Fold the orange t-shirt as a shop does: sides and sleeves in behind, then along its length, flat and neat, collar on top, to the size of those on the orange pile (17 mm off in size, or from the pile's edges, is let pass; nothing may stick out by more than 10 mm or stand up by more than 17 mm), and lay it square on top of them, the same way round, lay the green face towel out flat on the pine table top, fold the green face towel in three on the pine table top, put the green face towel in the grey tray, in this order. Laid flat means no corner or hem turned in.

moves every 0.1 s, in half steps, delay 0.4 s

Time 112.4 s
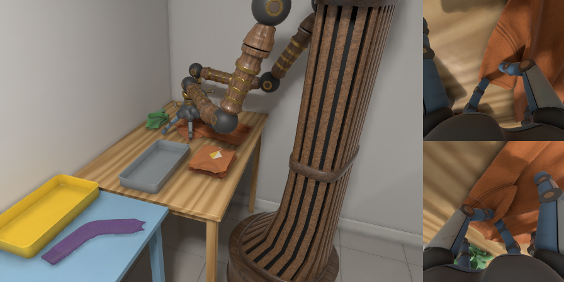C528 R482686675500600500466500406001t500488674i616500677m500509672r377500675e580619637 L476691626500600500492500600040t500530679i646500657m500470679r354500657e517627530

R506480512 L499498497500506500500
R506480514 L497498496500508500500
R507480517 L495498496499508502500
R509480522 L494498495499508502500
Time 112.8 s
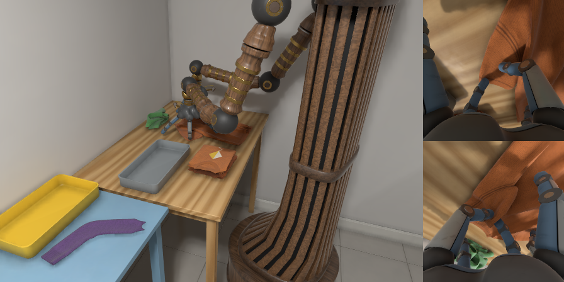C528 R482682676499600500466500406001t500488674i616500677m500509672r377500675e580619637 L475691626500600500495500600040t500530679i646500657m500470679r354500657e517627530

R510480525 L495498493500508500500
R510484525 L493500492500508500500
R512486526 L493500492500506500500
R511490528500502500500 L492498494500508500500
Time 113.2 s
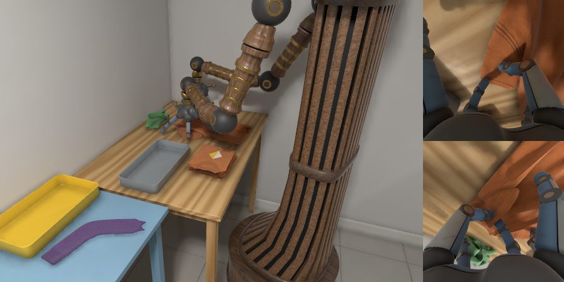C528 R483677680499600500466500406001t500488674i616500677m500509672r377500675e579618639 L474691625500600500501500600040t500530679i646500657m500470679r354500657e516626530

R511494528500504500500 L494498495500508500500
R512496526500506500500 L494498495500508500500
R513498528500508500500 L493498492500508500500
R515500529501508498500 L493498492500506500500
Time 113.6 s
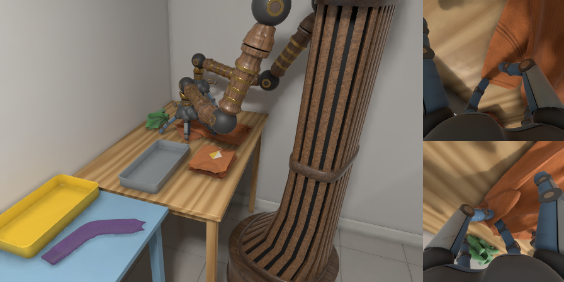C528 R485675685500600500466500406001t500488674i616500677m500509672r377500675e579618641 L472691624500600500506500600040t500530679i646500657m500470679r354500657e516626529

R515502529501508498500 L492500494500506500500
R513502528500508500500 L492500494500508500500
R513502528500508500500 L492498494502508501500
R513502528500508500500 L494498495502506501500
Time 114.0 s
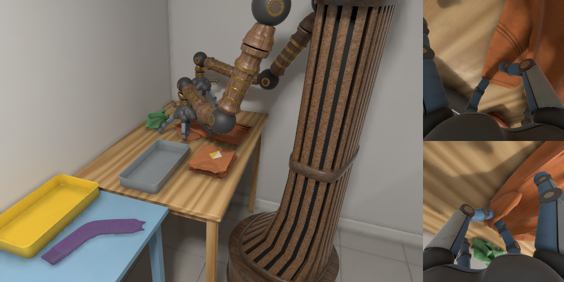C528 R487674692500600500462500407001t500488674i616500677m500509672r377500675e579617643 L470691623500600500512500599040t500530679i646500657m500470679r354500657e515626529

R514502527500508500500 L495498493500506500500e482494496
R513502524500508500500 L495498493500506500500
R511504523502508501500 L495498496500504500500
R511506523502508501500 L497498496500504500500
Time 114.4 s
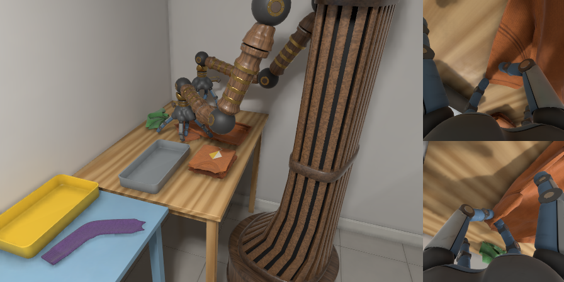C528 R490675699501600500456500410001t500488674i616500677m500509672r377500675e579616646 L468691622500600501518500598040t500530679i646500657m500470679r354500657e514626528

R512510521500506500500 L497498496500504500500
R510510520500506500500 L497498496500504500500
R509512518500506500500 L498498495
R508512515502504501500 L498498495500502500500
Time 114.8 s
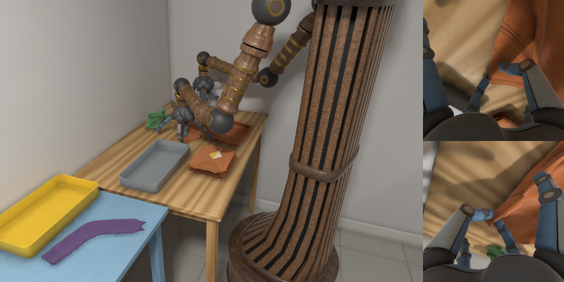C528 R493676705500600500450500413001t500488674i616500677m500509672r377500675e580616647 L466691621500600500522500598040t500530679i646500657m500470679r354500657e513625527

R509512513502504501500 L499500497500504500500
R509510513500506500500 L499500497
R507510512 L499498497499502502500
R508508511500504500500
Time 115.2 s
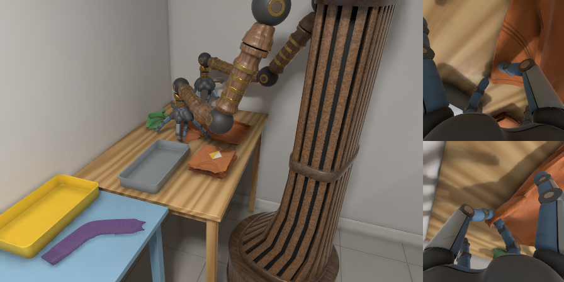C528 R494679709500600500446500416001t500488674i616500677m500509672r377500675e579615649 L465691620500600500524500597040t500530679i646500657m500470679r354500657e512625526

R506506510 L501498498500502500500
L502498496
R502500501
hold
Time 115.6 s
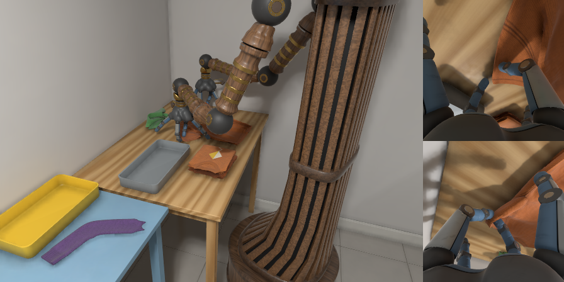C528 R496682712501600500444500417001t500488674i616500677m500509672r377500675e580615650 L465691620499600500527500596040t500530679i646500657m500470679r354500657e512625526

hold
hold
hold
hold
L501502498
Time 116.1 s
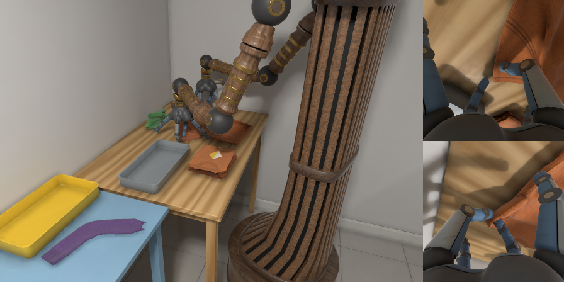C528 R496683714500600500443500418001t500488674i616500677m500509672r377500675e580614651 L465691619500600500527500596040t500530679i646500657m500470679r354500657e512625526

L501504498
L503504499
L503504499
Lt500501500
R501498498 Lt500501500
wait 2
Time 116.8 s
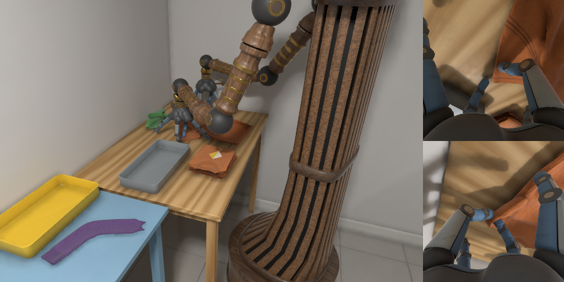C528 R496683714500600500443500418001t500488674i616500677m500509672r377500675e580614651 L465692620500600500527500596039t500529679i646500657m500470679r354500657e512625526

hold
L502502496
L501502494
R502498496 L499502493t500501500
R500500496 L497502492
L496502489t500501501
R502500496 L496502489
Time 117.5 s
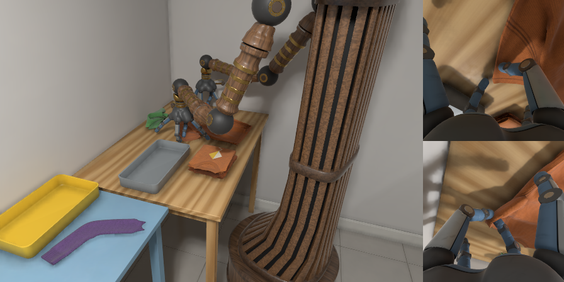C528 R496683713500600500443500418001t500488674i616500677m500509672r377500675e580614651 L464692619500600501527500596040t500529678i646500657m500470679r354500657e512625526

R502498496 L497502488
R500500496 L497502488
R500500496 L497504488
R500500496 L497504488
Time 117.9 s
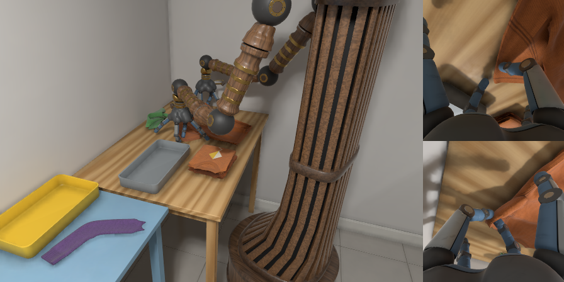C528 R496683713500600500443500418001t500488674i616500677m500509672r377500675e580614651 L464692618500600501527499596041t500530679i646500657m500470679r354500657e513626525

L495504487t500499500
R500500496 L495504487
L497502488
R502500496 L497502488
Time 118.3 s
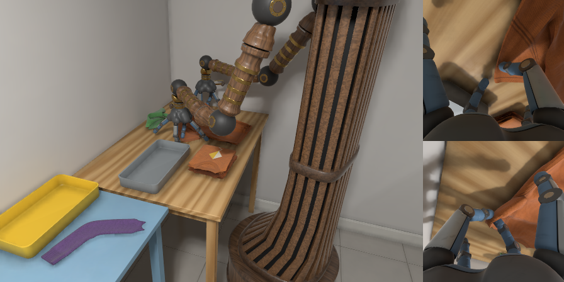C528 R496683712500600500443500418001t500488674i616500677m500509672r377500675e580615650 L463692616500600501527499596041t500531679i646500657m500470679r354500657e514626524

R502498496 L496504489
R502498496 L498502490e488496497
L498502490t500499500
R501500498 L498504490
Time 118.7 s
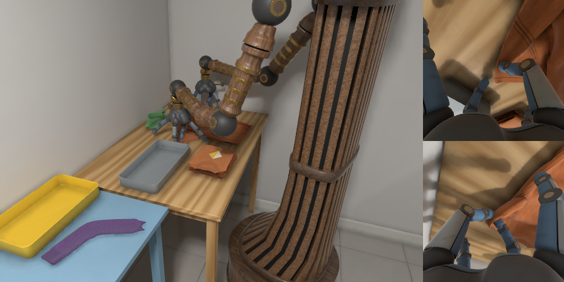C528 R495684712500600500443500418001t500488674i616500677m500509672r377500675e580615650 L462692614500600501527499596040t500530679i646500657m500470679r354500657e515627524

hold
R501498498
hold
hold
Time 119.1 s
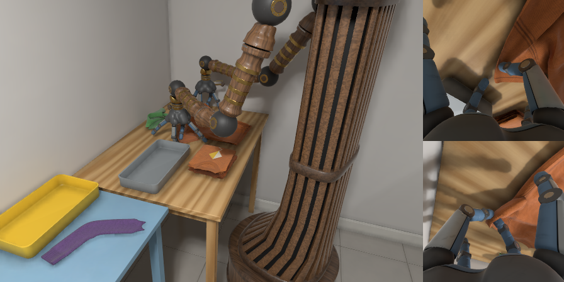C528 R495684711500600500443500418001t500488674i616500677m500509672r377500675e580615650 L461692612500600501527499596040t500530679i646500657m500470679r354500657e516627523

R500500500500502500500 L499502497
R497500501500504500500
R497500501500504500500 L498502499
R496502503502504501500 L498502499
R495502502502504501500 L498502499t500501500
R495502502500504500500 L498502499
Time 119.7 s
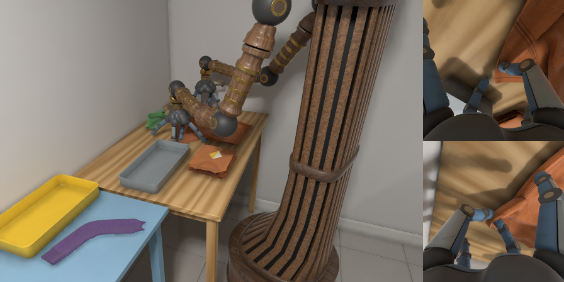C528 R495684711500600500442500418001t500488674i616500677m500509672r377500675e580615650 L461692612500600501527499596040t500529679i646500657m500470679r354500657e516627523

R494504504499506502500 L496502500
R494506504499506502500 L496502500
R497506501502506501500 L496502500t500502501
R499506502502506501500 L496502500
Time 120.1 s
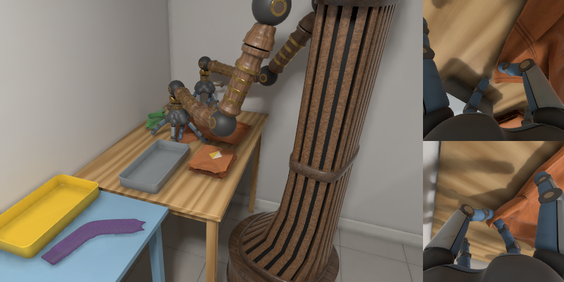C528 R494685712500600500440500420001t500488674i616500677m500509672r377500675e579614650 L460692612500600501528499596039t500529679i646500657m500470679r354500657e515626523

R500506500 L496502500
R497506501500502500500 L496502500
R497508501500502500500 L497502501t500503501
R497506501500502500500 L496502503
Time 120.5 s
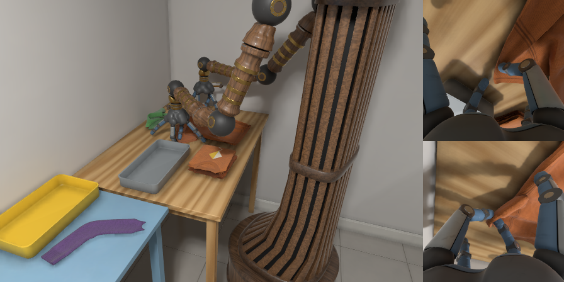C528 R492686713500600500436500423001t500488674i616500677m500509672r377500675e577613651 L459692613500600500528500596039t500529678i646500657m500470679r354500657e513626523

R500506500500502500500
R500506500 L497502501t500503502
R502504501502502501500
R502502501 L498502499
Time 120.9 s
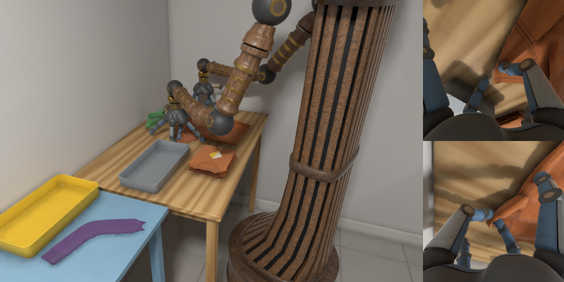C528 R492688713500600500435500424001t500488674i616500677m501509672r377500675e576612651 L458692613500600500527500596039t500529678i646500657m500470679r354500657e512625523

R501502498500502500500
hold
hold
hold
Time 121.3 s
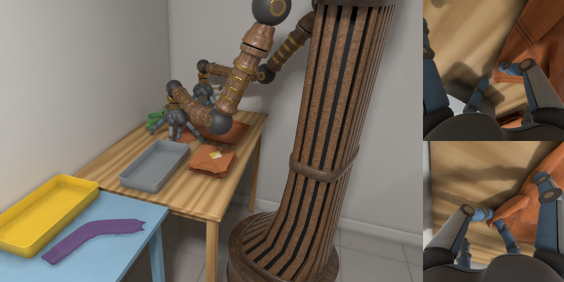C528 R492690713500600500433500425001t500488674i616500677m501509672r377500675e576612652 L457692614500600500528500596039t500529679i646500657m500470679r354500657e511625524

Rr497500498
Rt500502499i505500498m499498499r492500495
Rt500496502i517500491m499505503r484500489
R503488499t500491504i524500486m500512506r483500488
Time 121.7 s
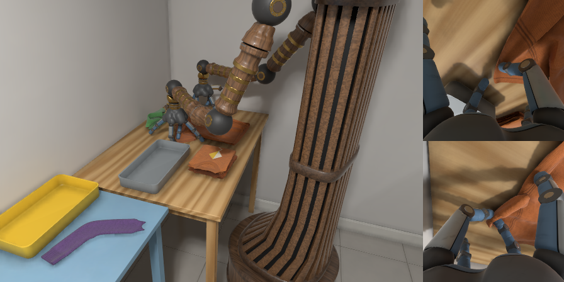C528 R491690713500600500433500426001t500488674i616500677m501509672r377500675e576612652 L457692614500600501528499596040t500530679i646500657m500470679r354500657e511625524

R503472499t500491504m500513506r482500486
R501462498i513500490 Lt500503502
R501458498i509500492m500504502
R501462498
R502470501
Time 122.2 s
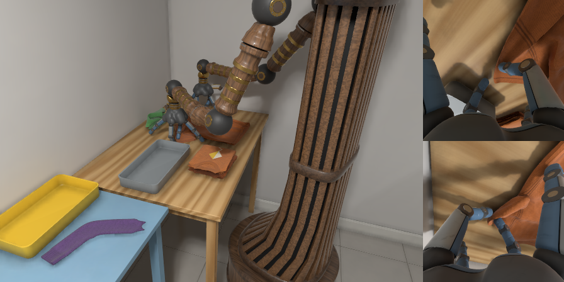C528 R492689713500600500433500426015t500482677i635500667m500516676r365500667e576612652 L457692614500600501528499596040t500529679i646500657m500470679r354500657e511625524

R502484501r499500499
hold
R501498498
Lt500504501
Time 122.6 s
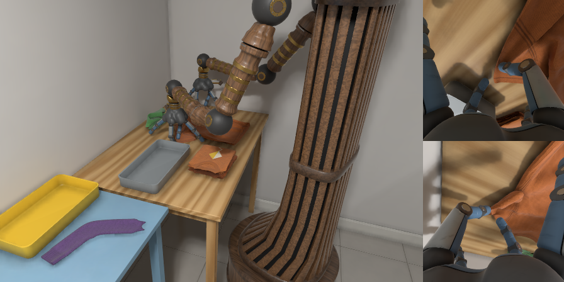C528 R491680713500600501433500426025t500478679i645500658m500522679r355500658e576612651 L457692614500600501528499596040t500530679i646500657m500470679r354500657e511625524

Rt500501500m500499500
R501498494t500505500m500495500
R500498487
R496498480t500505500m500494500
R496500476t500503498i499500501m500494497r499500499
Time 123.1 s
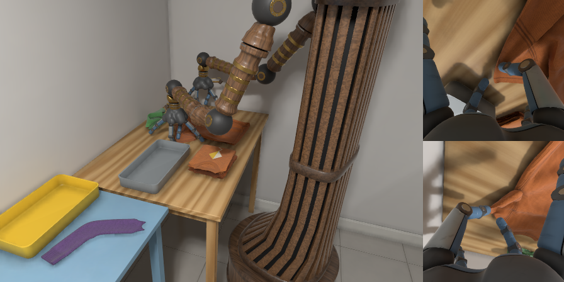C528 R491679713500600500433500426025t500478679i646500657m500522679r355500659e576612652 L457692614500600501528499596040t500530679i646500657m500470679r354500657e511625524

R497500474t500501500i500500501m500499500 Lt500503501
R497498474m500499500r498500498
R494498475t500500501m500501501
R495500473e494500486
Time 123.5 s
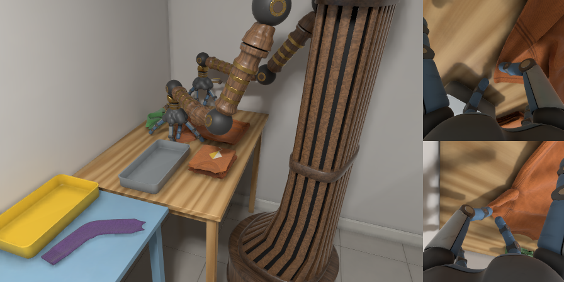C528 R491679711500600500433500426015t500483679i646500657m500518679r355500659e576613650 L457692614500600501527499596040t500530679i646500657m500470679r354500657e511625524

R496500471i501500499
R494498471
R494500471
R496502471
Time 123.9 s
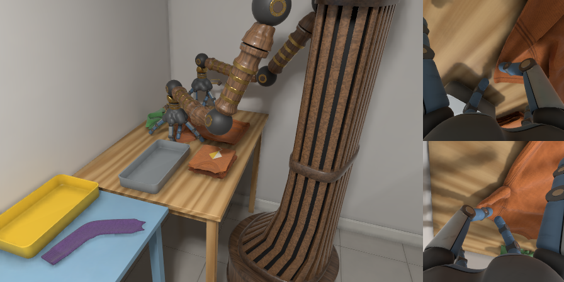C528 R489679705500600501433500426012t500484679i645500659m500516679r356500659e577614648 L457692614500600501527500596040t500530679i646500657m500470679r354500657e511625524

R494508471
R492516470 Lt500502502
R493522472
R497526479
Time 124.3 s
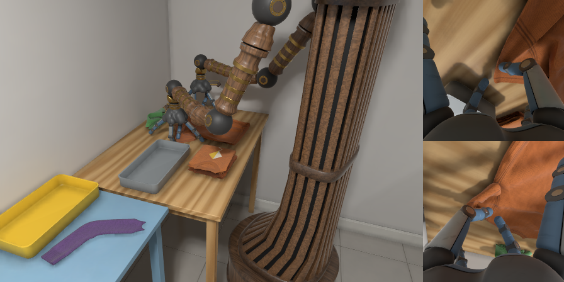C528 R488679698500600501433500426012t500484679i645500659m500516679r356500659e577615644 L457692614500600501527500596040t500530679i646500657m500470679r354500657e511625524

R502526487
R504524495
R507522503
R510520507
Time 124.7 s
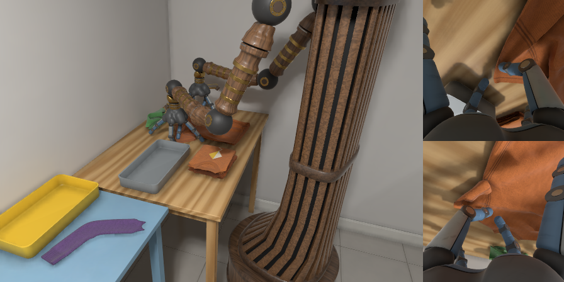C528 R486683692500600501433500426012t500484679i645500659m500516679r356500659e578616642 L457692614500600501528499596040t500530679i646500657m500470679r354500657e511625524

R511512510 Lt500503501
R514504513
R516500517
R517498519
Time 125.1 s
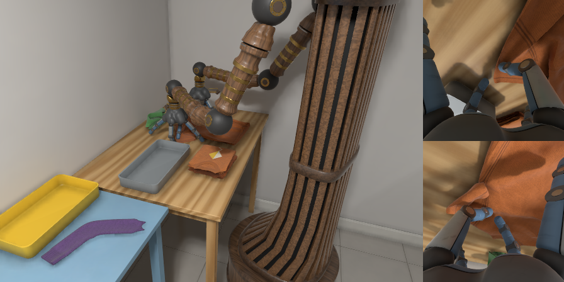C528 R487689692500600500433500426012t500484679i645500659m500516679r356500659e578617641 L457692614500600501528499596040t500530679i646500657m500470679r354500657e511625524

R519498525
R521500526
R521500526
R522498528
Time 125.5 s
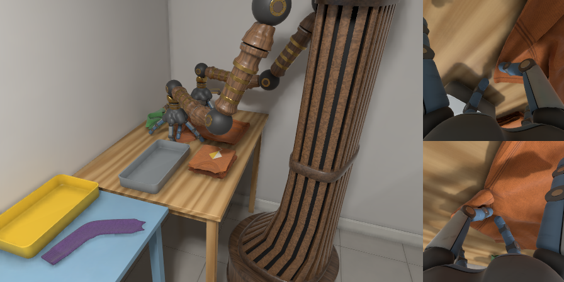C528 R490690695500600500433500426012t500484679i645500659m500516679r356500659e580617642 L457692614500600501528499596040t500530679i646500657m500470679r354500657e511625524

R523498526
R521500526
R519500525
R520498523
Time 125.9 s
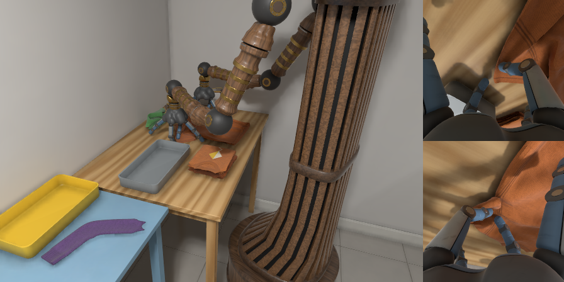C528 R494690701500600500433500426012t500484679i645500659m500516679r356500659e581618643 L457692614500600501528499596040t500530679i646500657m500470679r354500657e511625524

R521498521
R519500520 Lt500503501
R519500520
R516500521
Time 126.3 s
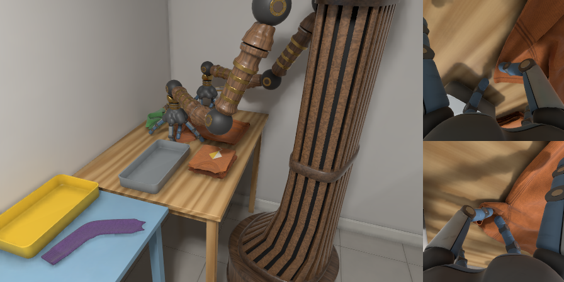C528 R498691707500600500433500426012t500484679i645500659m500516679r356500659e583618645 L457692614500600501527499596040t500530679i646500657m500470679r354500657e511625524

R517500519
R517498519
R516498517
R515498516
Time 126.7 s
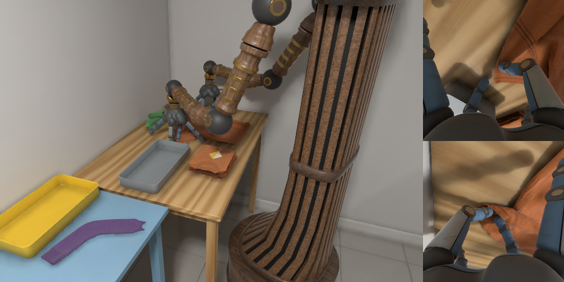C528 R502691712500600500433500426012t500484679i645500659m500516679r356500659e584618647 L457692614500600501527499596040t500530679i646500657m500470679r354500657e511625524

R513498515
R511498514 Lt500502501
R510498511
R511498510
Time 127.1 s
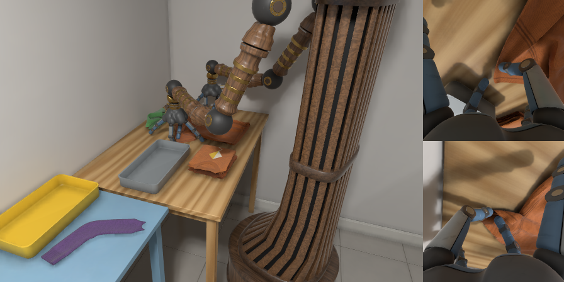C528 R505691716500600500433500426012t500484679i645500659m500516679r356500659e585618648 L457692614500600501527500596040t500530679i646500657m500470679r354500657e511625524

R508498506
hold
hold
hold
